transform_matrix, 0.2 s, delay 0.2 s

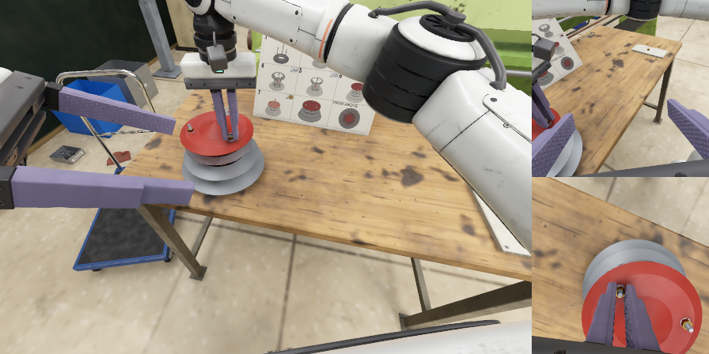R 557 20 160, 0 0 -100, 10 100 0, 12. L 348 79 298, 21 -83 -52, -95 -29 8, 128. Base. Camera 146 -10 474, 64 -8 -76, -13 -99 0
right matrix: -0.995 0.099 -0.004 0.557 0.099 0.995 0.001 0.020 0.004 0.001 -1.000 0.160; gripper: 0.012
left matrix: 0.214 -0.955 0.206 0.348 -0.483 -0.287 -0.827 0.079 0.849 0.078 -0.523 0.298; gripper: 0.128
base: 0.000 0.000 0.000

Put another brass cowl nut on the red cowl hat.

right matrix: -0.540 0.842 -0.003 0.559 0.842 0.540 0.004 0.020 0.005 0.000 -1.000 0.157; gripper: 0.008
left matrix: 0.215 -0.955 0.205 0.349 -0.483 -0.287 -0.827 0.079 0.849 0.079 -0.523 0.298
